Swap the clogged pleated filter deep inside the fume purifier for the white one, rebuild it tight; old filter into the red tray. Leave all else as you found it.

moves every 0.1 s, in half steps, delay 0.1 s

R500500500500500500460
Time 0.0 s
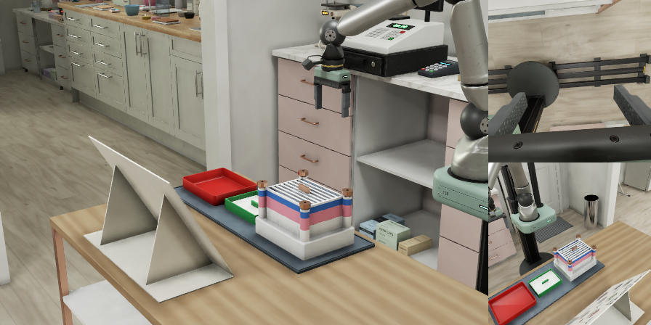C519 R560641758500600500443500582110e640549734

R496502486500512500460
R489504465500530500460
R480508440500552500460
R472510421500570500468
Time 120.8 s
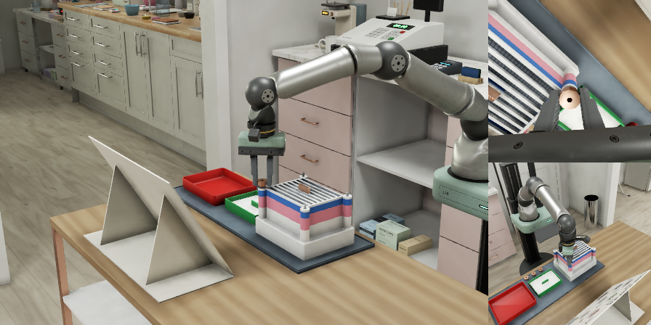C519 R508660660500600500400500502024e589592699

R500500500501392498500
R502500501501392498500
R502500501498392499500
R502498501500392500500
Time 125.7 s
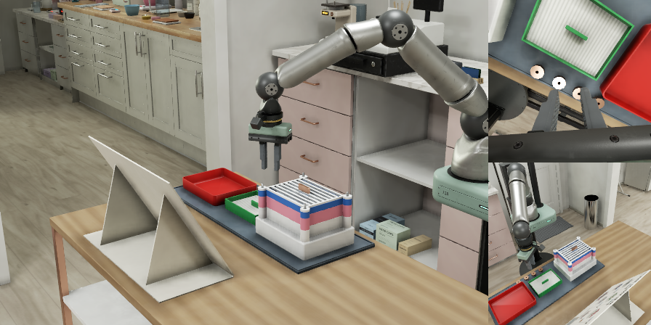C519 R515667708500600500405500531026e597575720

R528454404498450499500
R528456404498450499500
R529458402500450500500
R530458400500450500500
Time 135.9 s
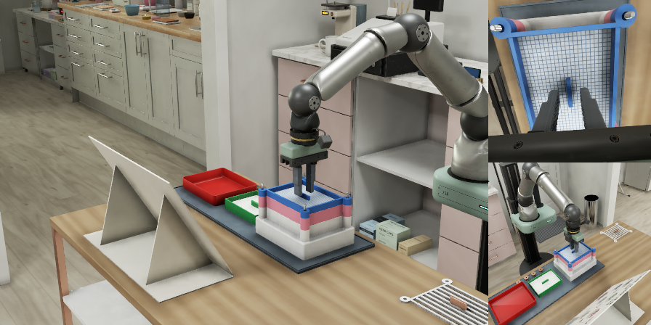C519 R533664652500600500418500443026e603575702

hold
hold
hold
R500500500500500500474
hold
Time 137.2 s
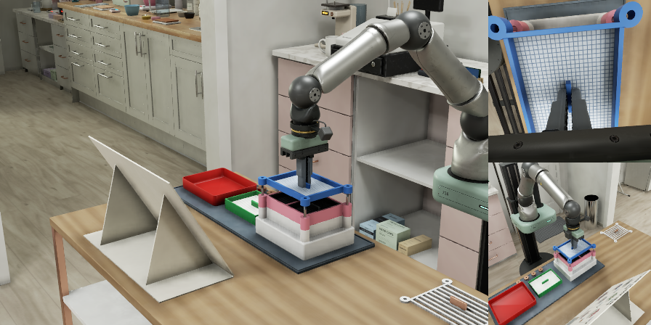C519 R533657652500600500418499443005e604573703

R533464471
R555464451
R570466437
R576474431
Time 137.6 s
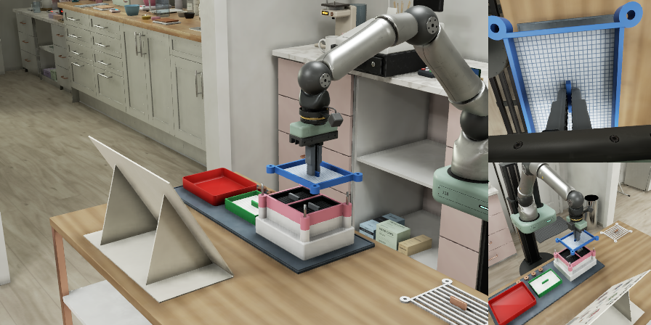C519 R540648646500600499418499443005e609570701

R578486431
R581500430501500498500
R576516431
R573532434
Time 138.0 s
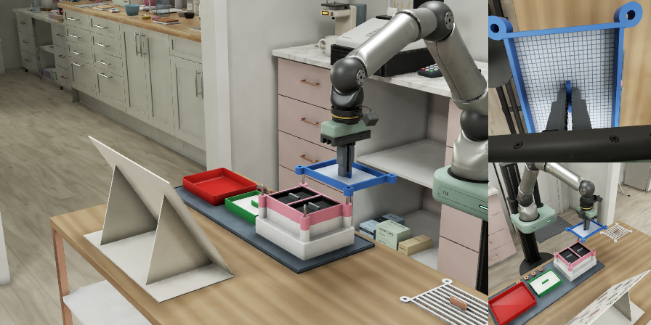C519 R557645631500600500418500443005e617567696

R567552440
R558570448
R546584458
R536592470
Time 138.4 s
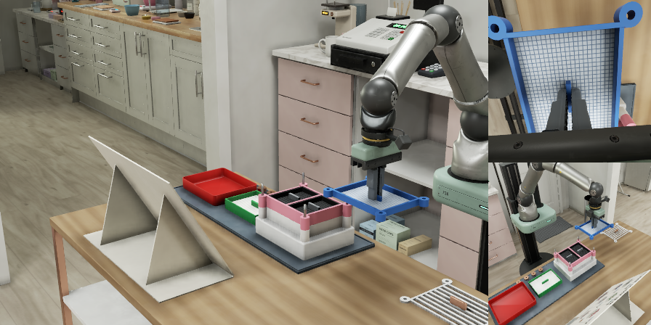C519 R572656617500600500418500443005e619569689

R524600479
R515604488
R508600494
R503590497
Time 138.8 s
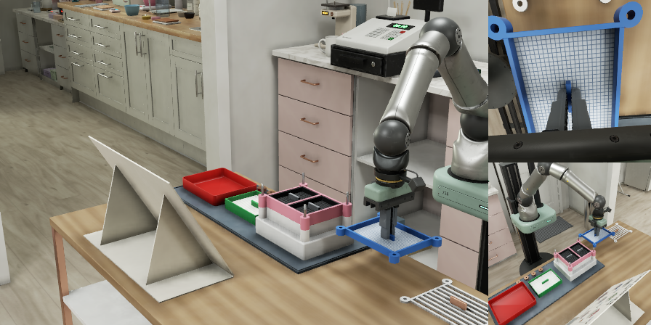C519 R578678612500600500418500443005e617576681

R500572500
R499548502
R500526500
R500510500
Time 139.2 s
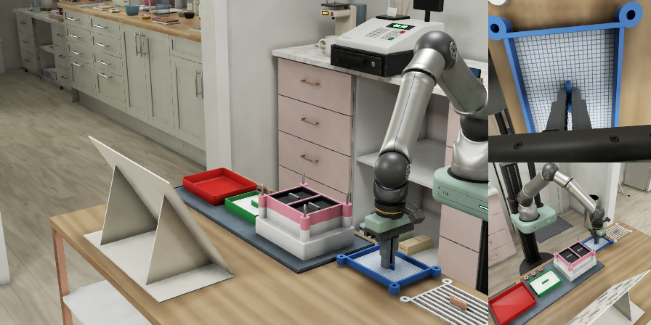C519 R578694612500600500418500443005e613583676

hold
hold
R500504500500500500521
hold
hold
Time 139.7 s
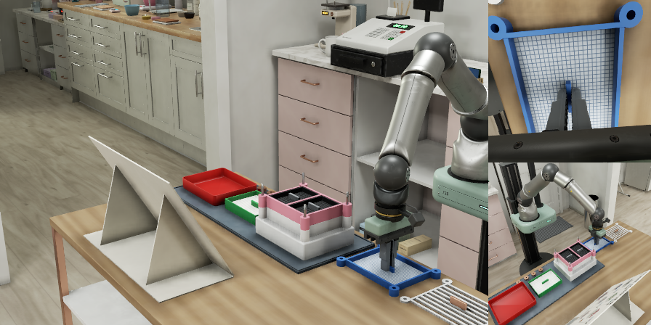C519 R578695612500600500418500443016e613583676

hold
R500486500500504500500
R499462502500510500500
R493436508500524500500
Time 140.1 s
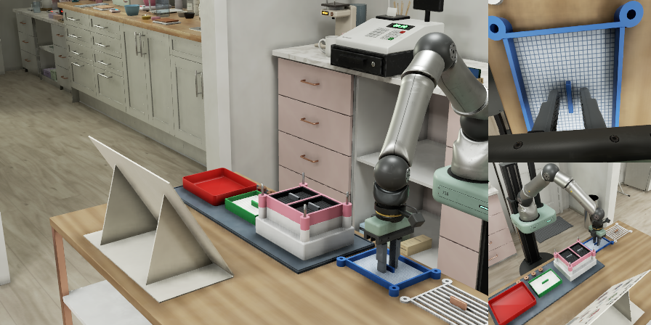C519 R578694612500600500417500444026e613583676

R480416521500544500500
R467412535500556500500
R456418548500560500500
R447426556501562498500
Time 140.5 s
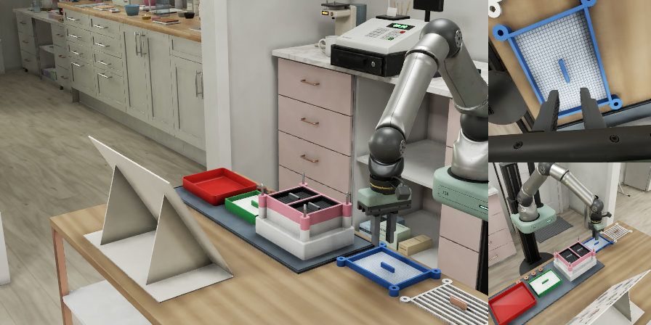C519 R574677616500600499404499470026e618574682

R443432561501562498500
R440442564502562501500
R437448567502562501500
R436452569500562500500
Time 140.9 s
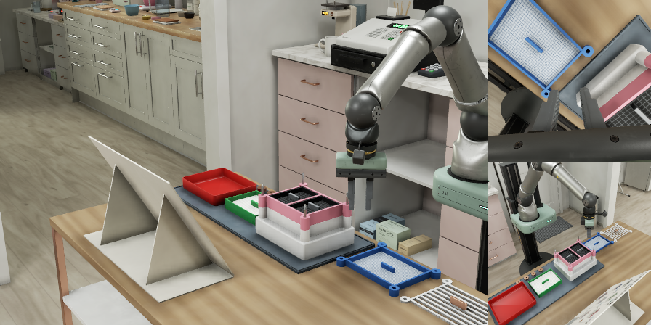C519 R562662629500600500402500518026e619568690

R433458572500562500500
R433466572500560500500
R433474574500558500500
R443488563502550501500
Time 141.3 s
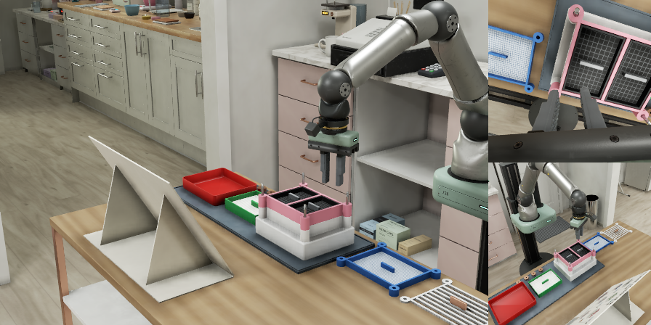C519 R548653645500600500421500561026e618567695

R460508543502538501500
R478516522500524500500
R490510509
hold
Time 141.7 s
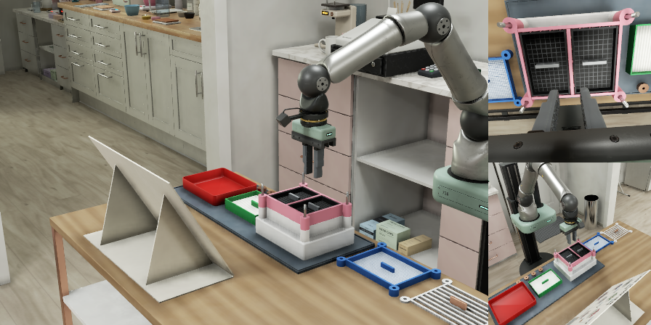C519 R538653655500600500442500582026e614568697

hold
hold
R499518497e498506489
R495538496
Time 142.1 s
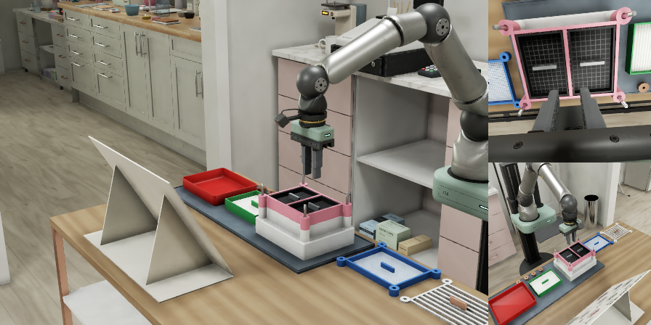C519 R538653655500600500443500582026e614568697

R491548495
R493546496
R497542497
R498536499
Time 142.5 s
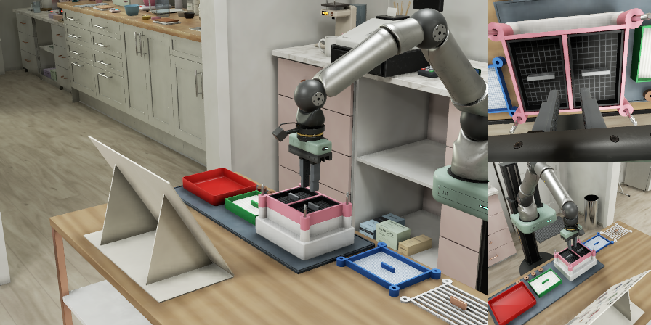C519 R537663654500600500443500582026e611572694

R498532499
R500526500
R500514500
R500504500
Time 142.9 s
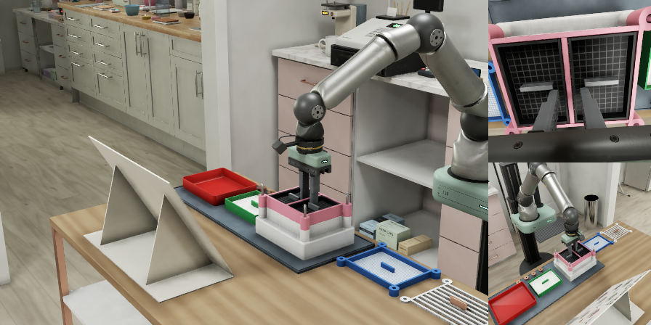C519 R536670654500600500443500582026e609574692

hold
hold
R500500500500500500474
R500502500
hold
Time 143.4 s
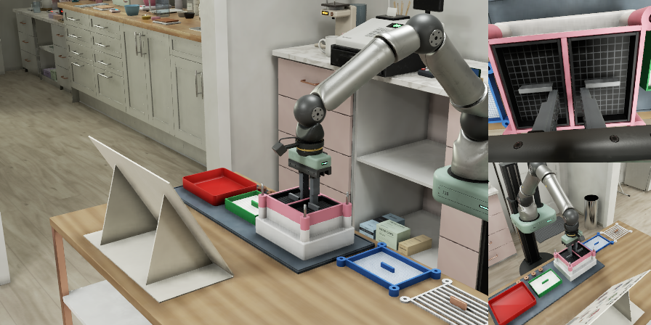C519 R536670654500600500443500582021e609574692

R500496500
R500480500
R500458500
R500446500
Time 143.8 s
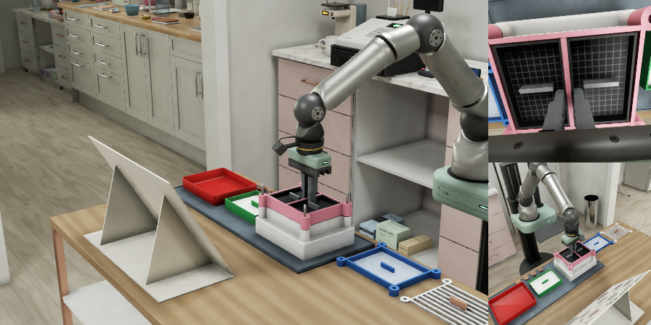C519 R537669654500600500443500582010e610573693

R500442500
R500442500
R500442500
R504450495
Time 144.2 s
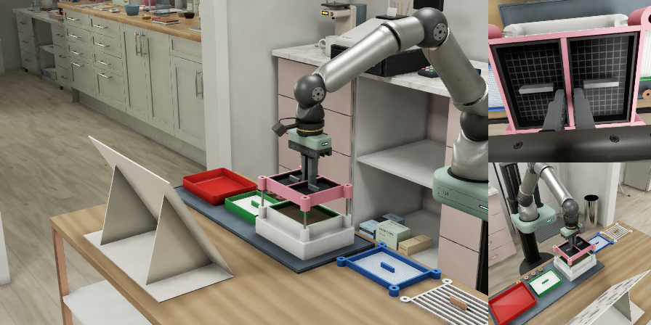C519 R537657654500600500443500582010e612570695

R512458489
R534462469
R555462451
R570466437
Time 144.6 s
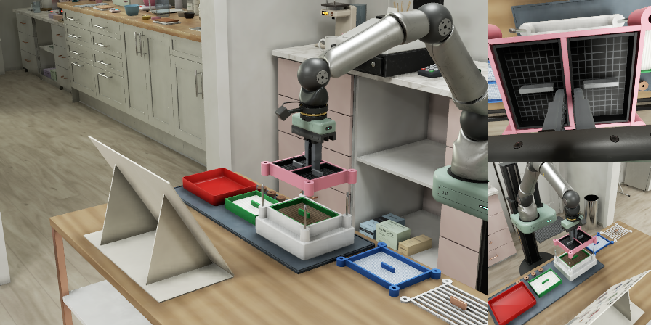C519 R540647651500600500443500582010e616567695

R574474432
R578488431
R578498431
R576514431
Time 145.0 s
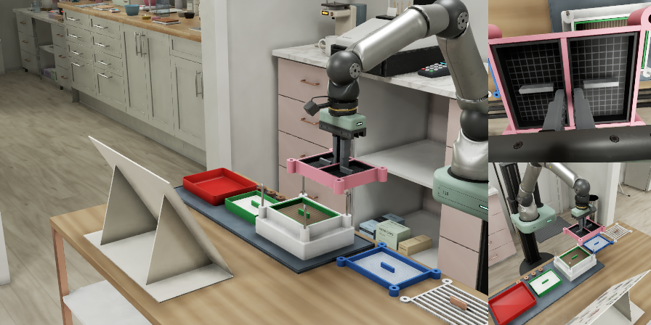C519 R556642637500600500443500582010e625564692

R573530434
R566550442
R557566450
R546580458
